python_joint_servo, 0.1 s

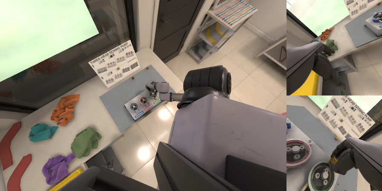R joints -44 18 115 -16 -41 50, 230 -379 912, 0 1 -100, 91 -42 0, 18, tips 13 29 124, 22 61 125, 5 63 126, -12 43 56, -28 40 51. L joints -39 2 143 13 -69 -19, 250 240 1022, 0 0 -100, -94 34 0, 96, tips 15 12 123, 26 -105 124, 5 -106 125, -16 -106 122, -40 -102 103. Torso joints 647. Base. Camera 177 -49 1732, 10 -30 -95, -94 -33 0
right.servo_j([-0.772, 0.313, 2.001, -0.272, -0.713, 0.875])
right.gripper.move(0.018)
right.move_thumb(0.013, 0.029, 0.124)
right.move_index(0.022, 0.061, 0.125)
right.move_middle(0.005, 0.063, 0.126)
right.move_ring(-0.012, 0.043, 0.056)
right.move_little(-0.028, 0.040, 0.051)
left.servo_j([-0.688, 0.041, 2.501, 0.231, -1.201, -0.329])
left.gripper.move(0.096)
left.move_thumb(0.015, 0.012, 0.123)
left.move_index(0.026, -0.105, 0.124)
left.move_middle(0.005, -0.106, 0.125)
left.move_ring(-0.016, -0.106, 0.122)
left.move_little(-0.040, -0.102, 0.103)
torso.move(0.647)
base.move(0.000, 0.000, 0.000)

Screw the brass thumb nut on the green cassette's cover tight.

right.servo_j([-0.675, 0.145, 1.978, -0.508, -1.002, 1.235])
right.gripper.move(0.004)
right.move_thumb(0.019, 0.058, 0.113)
right.move_index(0.021, 0.046, 0.119)
right.move_middle(0.005, 0.046, 0.118)
left.servo_j([-0.689, 0.035, 2.501, 0.230, -1.201, -0.334])
